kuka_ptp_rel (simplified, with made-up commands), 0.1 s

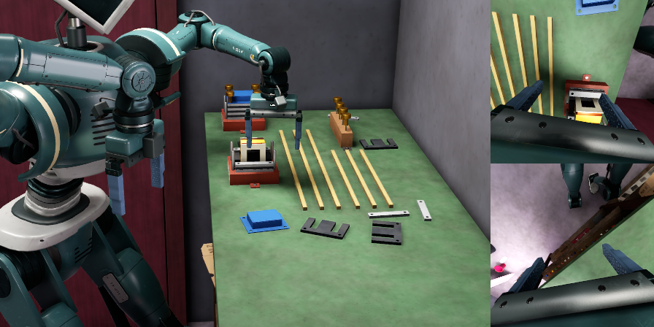R joints -20 133 42 134 -50 72 -118, 291 -198 1051, 0 0 -100, 0 100 0, 110. L joints 80 105 -83 131 -90 86 -43, 267 425 920, 0 1 -100, -93 -36 0, 107. Torso joints 358. Base. Camera 986 -1203 1623, -40 83 -39, 90 44 0

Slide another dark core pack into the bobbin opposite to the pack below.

L: PTP_REL {A1 -0.20, A2 -4.47, A3 0.74, A4 -1.12, A5 -0.18, A6 0.73, A7 2.21}
